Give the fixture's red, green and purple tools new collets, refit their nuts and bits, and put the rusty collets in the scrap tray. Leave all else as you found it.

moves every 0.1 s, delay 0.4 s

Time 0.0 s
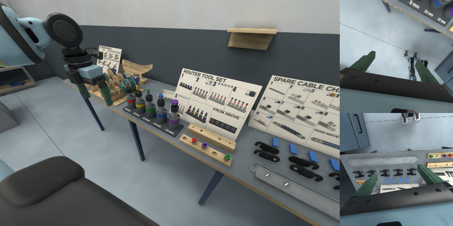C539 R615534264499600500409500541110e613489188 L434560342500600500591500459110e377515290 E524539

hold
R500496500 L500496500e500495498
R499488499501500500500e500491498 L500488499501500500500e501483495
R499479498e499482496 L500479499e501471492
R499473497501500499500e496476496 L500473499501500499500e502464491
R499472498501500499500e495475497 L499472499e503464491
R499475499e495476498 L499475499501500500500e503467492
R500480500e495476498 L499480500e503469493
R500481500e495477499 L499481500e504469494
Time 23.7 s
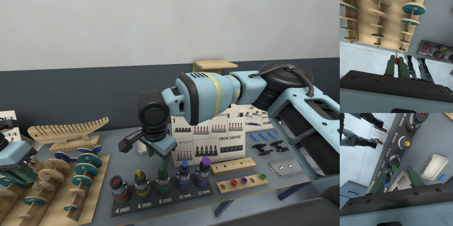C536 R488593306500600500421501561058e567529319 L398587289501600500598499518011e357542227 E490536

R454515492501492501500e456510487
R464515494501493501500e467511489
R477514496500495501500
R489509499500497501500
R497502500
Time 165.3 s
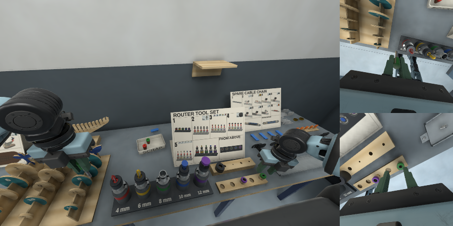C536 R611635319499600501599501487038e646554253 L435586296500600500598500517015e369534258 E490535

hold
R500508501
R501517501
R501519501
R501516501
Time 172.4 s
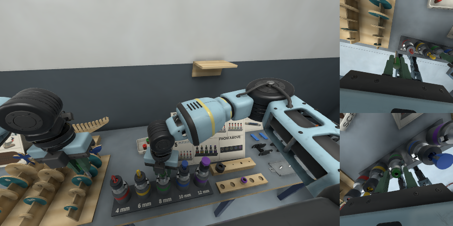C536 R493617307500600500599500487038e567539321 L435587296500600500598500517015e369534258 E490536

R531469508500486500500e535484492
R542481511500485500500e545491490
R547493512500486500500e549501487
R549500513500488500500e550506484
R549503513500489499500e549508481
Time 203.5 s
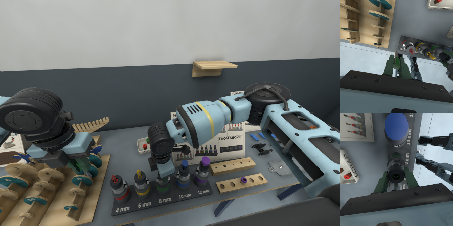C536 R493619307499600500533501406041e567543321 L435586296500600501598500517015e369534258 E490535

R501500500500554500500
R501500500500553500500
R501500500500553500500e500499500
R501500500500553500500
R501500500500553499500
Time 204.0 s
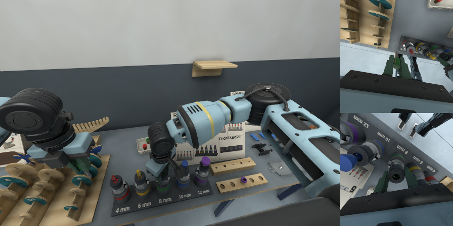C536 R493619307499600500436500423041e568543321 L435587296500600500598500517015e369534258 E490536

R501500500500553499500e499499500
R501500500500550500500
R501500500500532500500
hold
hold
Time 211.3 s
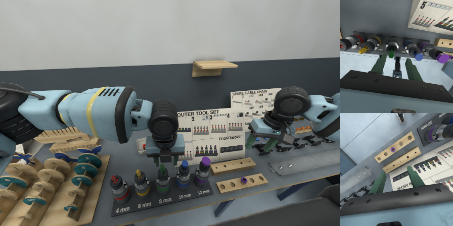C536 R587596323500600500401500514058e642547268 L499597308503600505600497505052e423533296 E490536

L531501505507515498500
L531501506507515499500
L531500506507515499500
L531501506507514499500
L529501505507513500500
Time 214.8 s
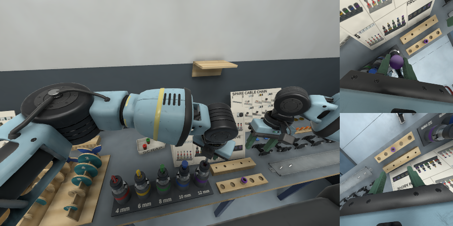C536 R587596323500600500401500514058e642547268 L538595316518595526582499443033e452534296 E490536

R479505497 L497480499
R468507495 L482478497
R459510493e486490527 L467481495
R454511492 L458487493
R453510492 L454494492
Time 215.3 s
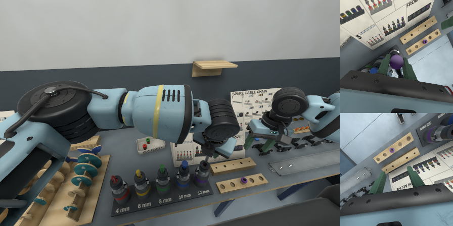C536 R584597323500600500401500514058e641547269 L538591316518595526582500443033e452533296 E490536

R454511492 L453498491e454495496
R455511493 L453497491
R455511493 L452497491
R456510493e466494533 L452497492
R465509494 L452498492499500501500
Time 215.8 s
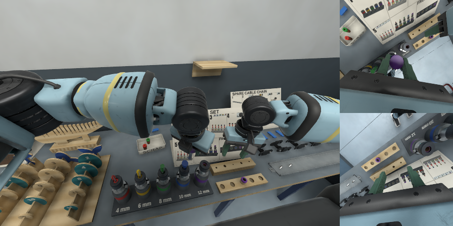C536 R561603319500600500401500514058e633543284 L518584313519595526582500443033e434528296 E490535

R476506496 L456499492
R488503497500500500500 L468505494
L481510496
L491508498
hold
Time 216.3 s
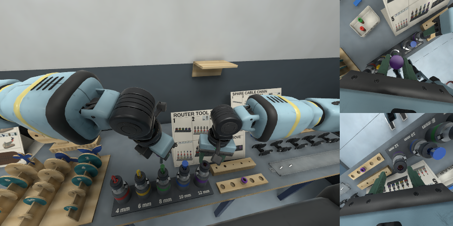C536 R539608315500600500401500514058e616541302 L492583308518595526582500443033e408527289 E490536

R500500500
hold
R500500500500501500500
R500502501500507500500
R500503501500513500500
R500504501500516500500
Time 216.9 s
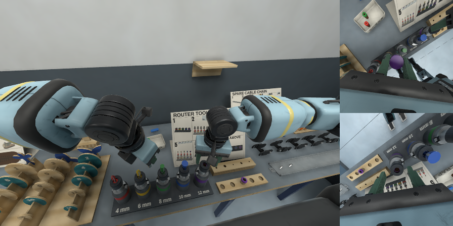C536 R537609314500600500401500514058e613541305 L484586306518595526582500443033e398530285 E490536

R500503502500517500500
R499503502500517500500
R499504501500517500500
R500505500500518500500
R500505500500518500500e500500500
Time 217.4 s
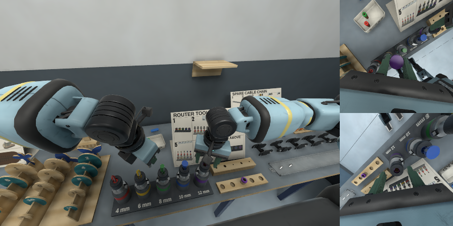C536 R537610315500600500405500530058e613542305 L484586306518595526582500443033e398530285 E490536

R500505500500517500500e498499501
R500505500500517500500
R500506500500517500500
R500505500500517500500
R500506500500517500500
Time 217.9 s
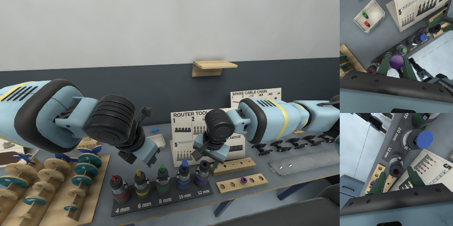C536 R536612315500600500420500561058e612543305 L484586306518595525582500443033e398530285 E490536

R500506500500517500500
R500505500500517500500
R500505500500517500500
R500505500500517500500
R500505500500515500500e500500500
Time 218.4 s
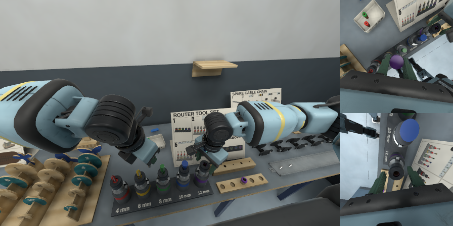C536 R536615315500600500445500583058e612544306 L484586306518595526582500443033e398530285 E490536

R500503500500509500500
hold
L500500500
R500500500500500500460
R500500500500500500460
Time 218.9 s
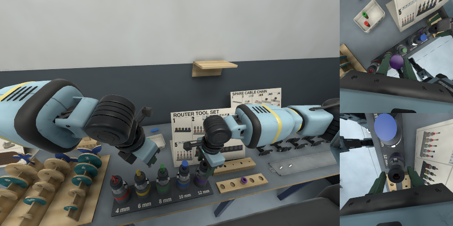C536 R536618315500600500474500597058e612546306 L484586306518595525582500443033e398530285 E490536

R500500500500500500460
R500500500501500500490
R500500500500496500490
R500500500500477500490
R500500501500457500500
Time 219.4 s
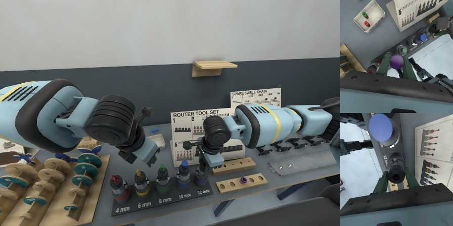C536 R536619315500600500477500597041e612546306 L484586307518595525582500443033e398530285 E490536

R500499500500447500500e500496500
R500499501500445500500
R500499501500446500500
R500499501501446500500e500497500
R500500501501446500500
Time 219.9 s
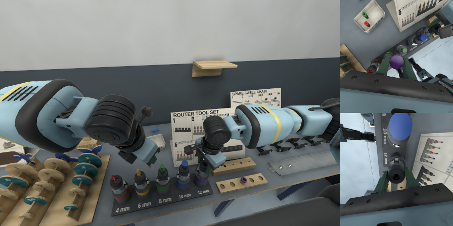C536 R536619315500600500446500584041e612546306 L484586307518595526582500443033e398530285 E490536

R500499501500447500500
R499499501500447500500e500496500
R499499501500446500500
R499499501500446500500
R499500501501446500500e500497500
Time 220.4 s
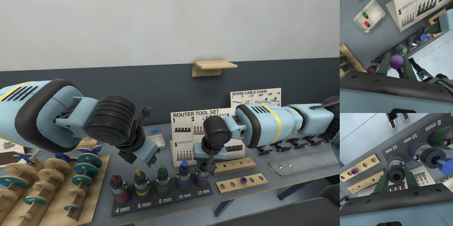C536 R537618315500600500400500496041e612545306 L484586306518595526582500443033e398530285 E490536

R499500500501446501500
R499499500500447500500
R499499501500447500500e499497501
R499499500500446500500
R499499500501446500500
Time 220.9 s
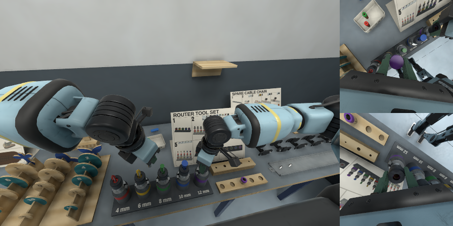C536 R537619315500600500452500412041e611544306 L484586307518595526582500443033e398530285 E490536

R500499500501446500500e500497500
R500500500500447500500 Le500497499
R500499500500447500500
R500499500500446500500
R500499500500446500500e500497500
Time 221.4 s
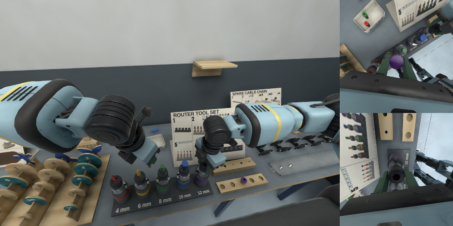C536 R536618315500600500550500414041e611543306 L484586306518595526582500443033e398530285 E490536

R500499500501447500500
R500499500501447500500
R500499500500446500500e500497500
R500499500500446500500
R500499500500446500500
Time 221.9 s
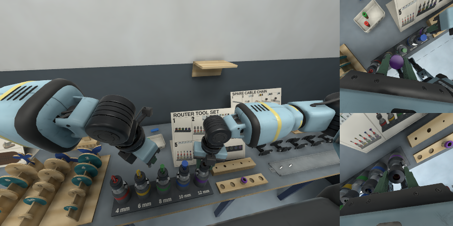C536 R536618315500600500600500498041e611542306 L484586306518595525582500443033e398529285 E490536

R500499500501450500500e500497499
R500499500501470500500
R500500500500490500500
hold
hold
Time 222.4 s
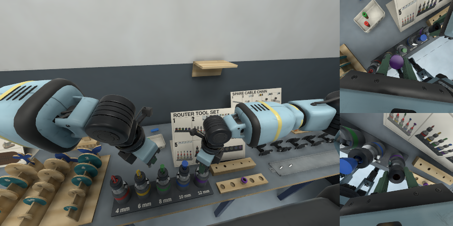C536 R536618315500600500553500585041e611541306 L484586306518595525582500443033e398529285 E490536

R501499500500500500515
R501499500500500501513
R500500500
hold
R500500500500504500500
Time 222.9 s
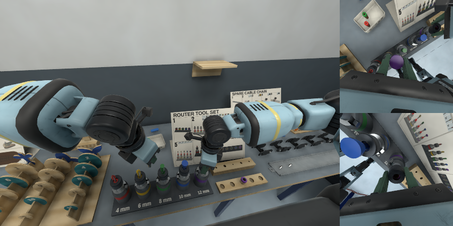C536 R536618315500600500528500596041e610540307 L484586307518595525582500443033e398529285 E490536

R500500500500523500500
R500500500500543500500
R500500500500551500500e499499501
R500500500500553500500
R500500500500554500500
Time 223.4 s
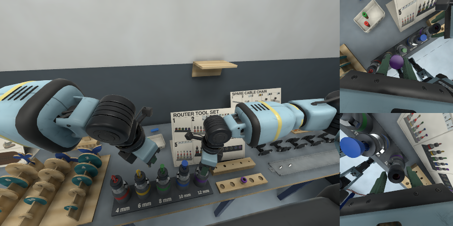C536 R536618315500600500531500595054e611541306 L484586307518595525582500443033e398529285 E490536

R500499500500554500500
R500500500499553500500e499500500
R500500500499553500500
R500500500500554500500
R500501500500554500500e500501501
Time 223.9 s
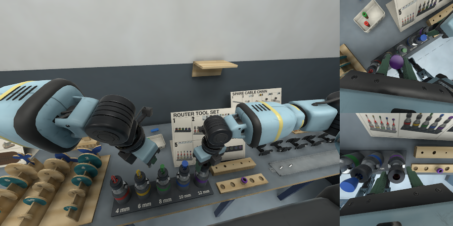C536 R536618315500600501595500532054e611541306 L484586306518595525582500443033e398529285 E490536

R500500500500553500500
R500500500500553500500
R500499500500553500500e500500499
R500500500500554500500
R500500500500554500500
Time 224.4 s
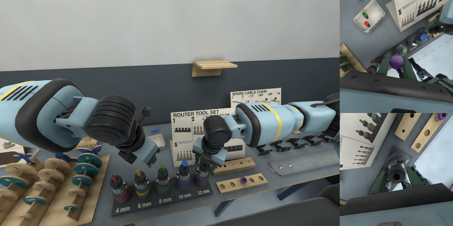C536 R536618315500600500576500435054e611542306 L484586306518595525582500443033e398529285 E490535

R500501499499553500500e500501501
R500500500500553501500
R500500500500554500500
R500500500500554500500e500501500
R499500500500553500500
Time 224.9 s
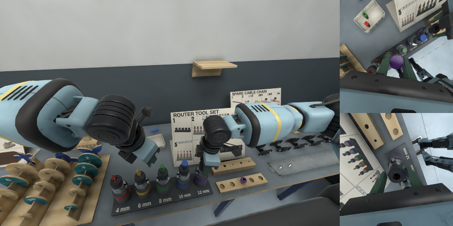C536 R536618316500600501484501401054e611543307 L484586307518595525582500443033e398529285 E490535

R500500500500553501500
R500500500500554501500e501501500
R500500500500554500500
R500500500499553500500
R500499500500553500500e501501499
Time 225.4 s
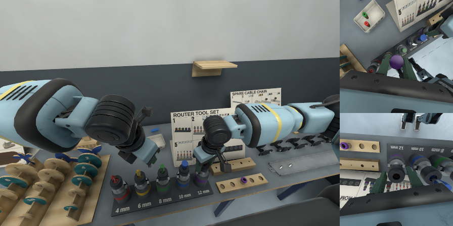C536 R536618315500600501407500462054e611544306 L484586306518595526582500443033e398529285 E490536

R500500500500554500500
R500500500500554500500e500500500
R500501500500549500500
R500500500500530501500
R500500500500511501500
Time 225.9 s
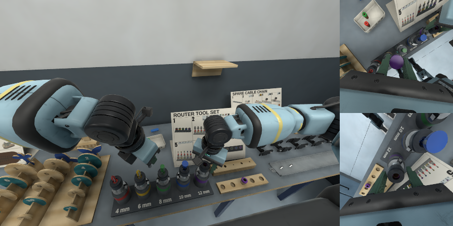C536 R536618315500600500420500560054e612545306 L484586306518595526582500443033e398529285 E490536

hold
R500500500500499500460
R500500500500499500460
R500500500500500500460
R500500500500500500490
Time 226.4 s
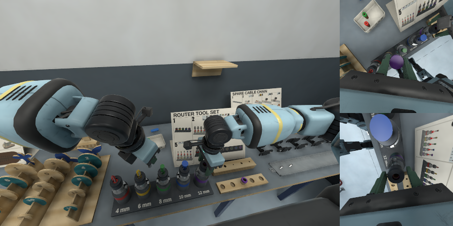C536 R536618315499600500477500597054e612546306 L484586306518595525582500443033e398529285 E490536

R500500500500496500490
R500500500500477499490
R500500501500457499500e498496501
R500500501500448500500
R500500500500447500500
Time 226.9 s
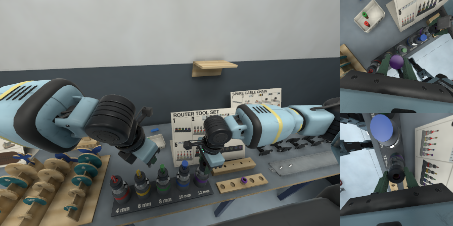C536 R536618315499600500476500597040e612546306 L484586306518595526582500443033e398529285 E490536

R500500500500447500500e499497501
R500500501500446500500
R500500501500446499500
R500500501501446499500e498497500
R500500501501447500500
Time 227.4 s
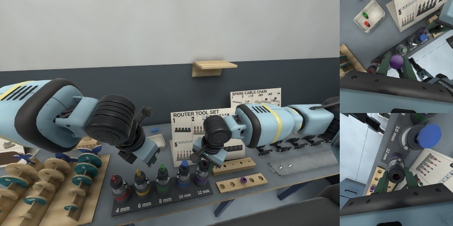C536 R536618315500600500416499555040e612545306 L484586306518595526582500443033e398529285 E490535

R500500501500447500500
R500500501500446499500e498497502
R500500501501446499500
R500500501501446499500
R500500501501446500500e500497500
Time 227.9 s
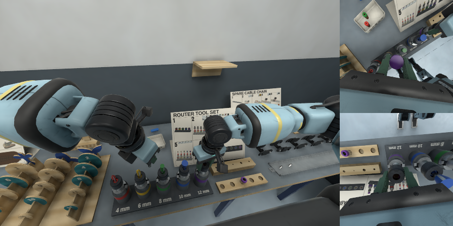C536 R536618316499600500410499457040e612544306 L484586307518595526582500443033e398529285 E490535

R500500501501447500500
R500500501501447500500
R500500501501446500500e499497500
R499499501501446500500
R499499501501446500500
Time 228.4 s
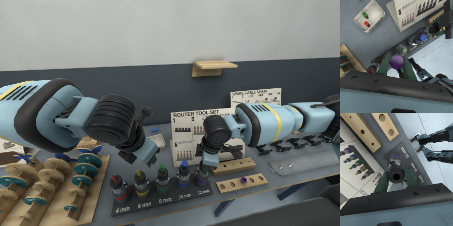C536 R536618315500600499491499400040e611543306 L484586306518595526582500443033e398529285 E490536

R499499501501446501500e501497500
R499500501501446501500
R499500501501447501500
R499499501500447501500e500498499
R500500500500446501500
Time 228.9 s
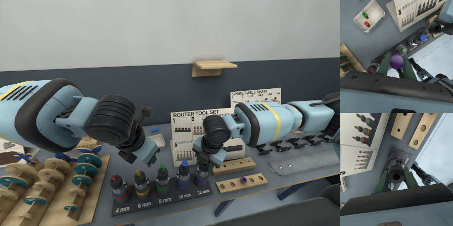C536 R536618315501600500581499441040e611542307 L484586306518595526582500443033e398529285 E490536

R500500500500446501500
R500500500500447500500e500497500
R500500500500447500500
R500500500500450500500
R500500500500469500500
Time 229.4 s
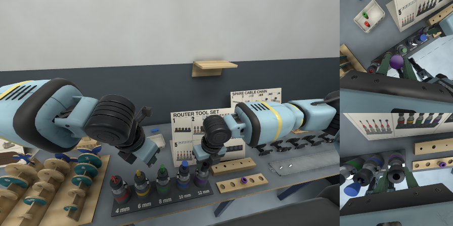C536 R536618315500600500592500539040e611541306 L484586306518595526582500443033e398529285 E490536

R500500500500489500500
hold
hold
R500500501500500500514
hold
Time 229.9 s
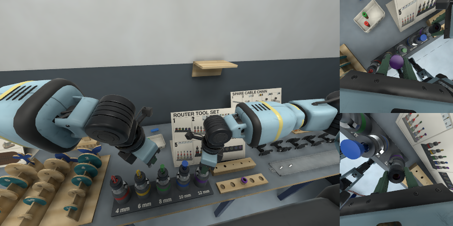C536 R536618315500600501530500596040e611541306 L484586306518595525582500443033e398529285 E490536

hold
hold
R500500499500504500500
R500500499500523500500e499497500
R500500500499543500500
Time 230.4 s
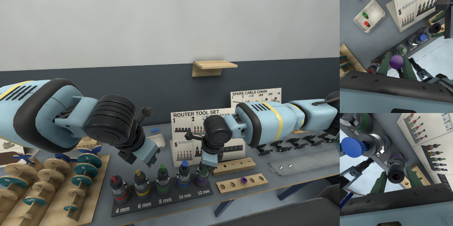C536 R536618315500600501528499596054e611541306 L484586306518595526582500443033e398529285 E490536

R500499500499552500500
R500500500500554500500e500501500
R500500500500554500500
R500500500500553500500
R500501500500553500500e500501500
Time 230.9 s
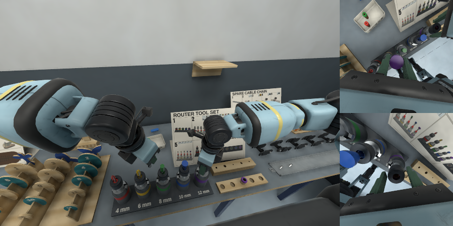C536 R536618315500600500559500581054e611540306 L484586306518595526582500443033e398529285 E490536

R500500500500553500500
R500499500500554500500
R500500500500554500500e500500501
R500500500500553500500
R500500500500553500500
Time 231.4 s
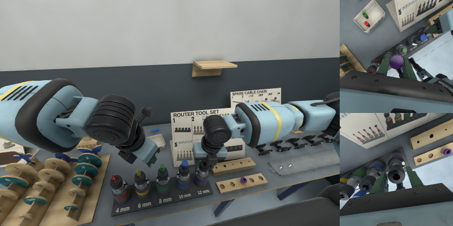C536 R536618316500600500600500492054e611542306 L484586307518595525582500443033e398529285 E490536

R500500500500554500500e501501499
R500500499500554500500
R500500500500553501500
R500501500499553501500e501501500
R500500500499554500500
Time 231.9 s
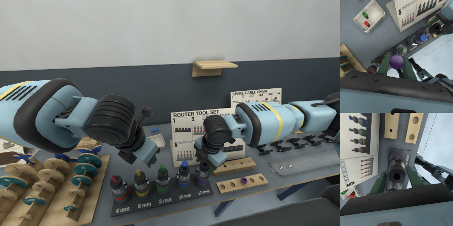C536 R536617315500600501544501410054e611542306 L484586306518595525582500443033e398529285 E490536

R500500500500554500500
R500500500500553500500e500501500
R500500499500553500500
R500500500500553500500
R500500500500554501500e501501499
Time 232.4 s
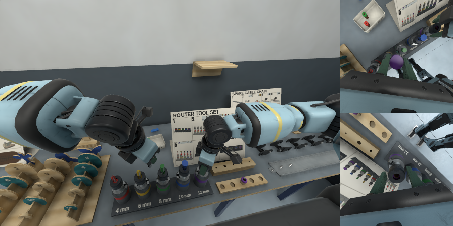C536 R536618315500600500446500416054e611543306 L484586306518595525582500443033e398529285 E490536

R500500500500554501500
R500499500500553500500
R500500500499553500500e500501500
R500500500500554500500
R500500500500554500500
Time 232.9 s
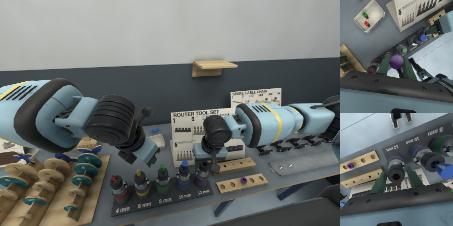C536 R536618315500600501400500503054e612544306 L484586306518595525582500443033e398529285 E490536

R500501500500549500500e500501500
R500500500500530500500
R500499500500511500500
hold
R500500500500500500460
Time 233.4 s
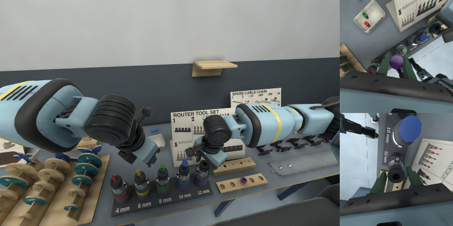C536 R536618315500600500451500587054e612545306 L484586306518595525582500443033e398529285 E490536

R500500500500499500460
R500500500500499500460
hold
hold
hold
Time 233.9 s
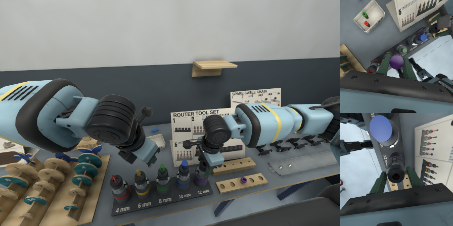C536 R536618316500600500477500597054e612545306 L484586307518595525582500443033e398529285 E490536

R500500500500500500460
R500500500500500500490
R500500500500496500490
R500500500500477500490
R500500500500457500500
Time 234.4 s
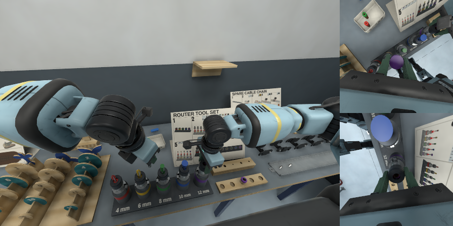C536 R536618316500600500476500597040e612545306 L484586307518595526582500443033e398529285 E490536

R500500500500449500500e500497500
R500500500500447500500
R500500500500446500500
R500500500500446500500e500497500
R500500500500447500500
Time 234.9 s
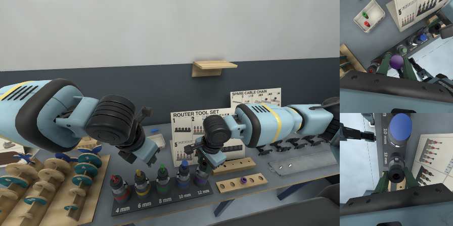C536 R536618316500600500445500583040e612545306 L484586307518595526582500443033e398529285 E490536

R500500500500447500500
R500500500500446500500e500497501
R500500500500446500500
R500500500500447500500
R500500500500447500500e499497500
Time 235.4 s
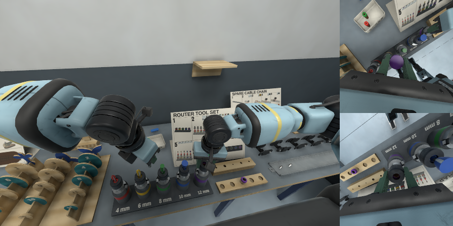C536 R536618316500600500400500496039e612544306 L484586307518595526582500443033e398529285 E490536

R500500501500446500500
R500500501501446500500
R500500501501446500500e500498500
R500500501500446500500
R500500501501447500500
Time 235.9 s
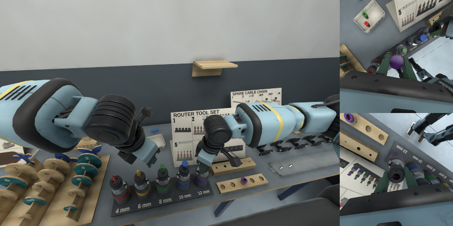C536 R536617315500600500451500413039e611543306 L484586306518595526582500443033e398529285 E490536

R500500501501447500500e500497499
R500500501501446500500
R500500501501446500500
R500500501501446500500e500498500
R500500501501446500500
